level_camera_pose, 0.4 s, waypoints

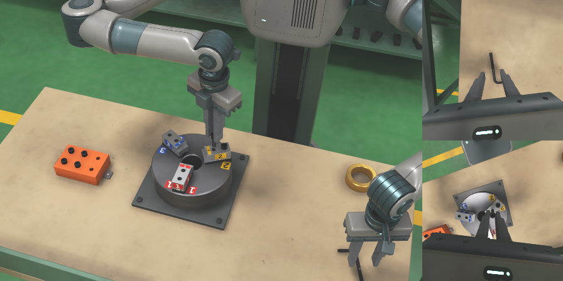R 1 962 883, 0 100 0, 73 0 -68, 16. L 343 1093 607, 0 100 0, -100 0 -2, 44. Base. Camera 1137, -1 75 67, 100 1 0
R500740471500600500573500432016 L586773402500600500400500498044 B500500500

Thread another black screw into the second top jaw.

R500743471500600500572500431000
